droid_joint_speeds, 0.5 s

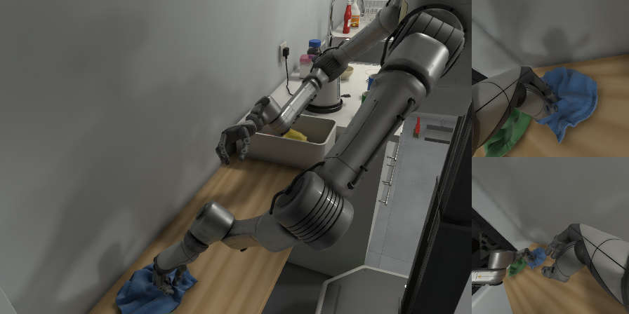R joints 42 28 -78 90 -4 -3 128, 542 154 211, -31 86 -40, 94 34 0, 26, tips 15 30 134, 25 72 136, 7 72 135, -11 73 131. L joints 25 60 -71 84 3 -54 116, 585 512 26, 9 8 -99, -74 -67 -12, 2, tips 17 -41 134, 25 -59 136, 7 -59 136, -12 -57 132. Torso joints 927. Camera 139 1014 818, 35 -77 -54, -92 -38 -6

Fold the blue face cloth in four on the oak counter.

[0.00, 0.00, 0.00, 0.00, 0.00, 0.00, 0.00, 0.75, 0.000, 0.000, 0.000, 0.000, 0.000, 0.000, 0.000, 0.000, 0.000, 0.000, 0.000, 0.000, 0.02, 0.07, 0.02, 0.10, 0.13, -0.02, -0.08, 0.91, -0.002, 0.012, 0.001, 0.001, -0.009, -0.002, -0.001, -0.011, 0.000, 0.000, -0.011, 0.000, 0.000]
